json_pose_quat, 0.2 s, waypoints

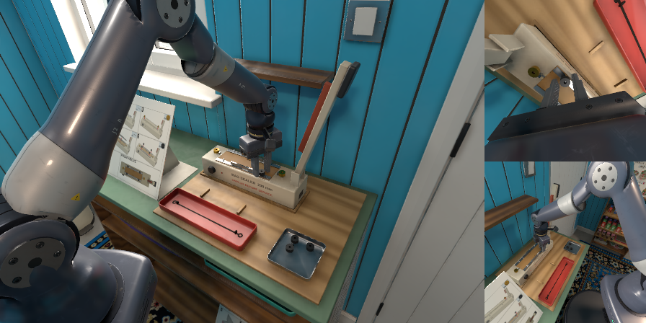R 468 -332 103, 0 0 -100, -51 86 0, 28. Base. Camera -168 -311 600, 81 4 -59, 1 -100 -6
{"arm": {"position": [0.468, -0.332, 0.103], "rotation": [0.000, 0.266, -0.964, 0.000], "gripper": 0.028}, "base": [0.000, 0.000, 0.000]}

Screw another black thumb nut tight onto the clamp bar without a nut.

{"arm": {"position": [0.467, -0.333, 0.115], "rotation": [0.000, 0.274, -0.962, 0.000]}}
